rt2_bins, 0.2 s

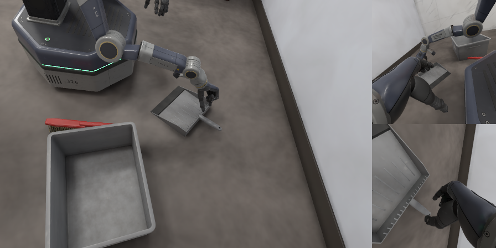R 620 -330 128, 27 -51 -82, 64 73 -24, 29, tips 15 16 125, 15 77 125, 6 44 74, -10 40 66, -22 39 60. L 321 52 319, -21 -47 -86, -50 80 -32, 96, tips 15 12 123, 21 -106 124, 4 -106 125, -13 -107 122, -28 -104 102. Camera 363 -951 921, 16 53 -83, 98 0 19

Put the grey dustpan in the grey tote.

0 129 130 122 122 127 140 178 128 128 128 128 128 128 128 128 128 128 128 128 128 128 128 128 128 128 128 128 128 0 128 128 128 128 128 128 128 128 128 128 128 128 128 128 128
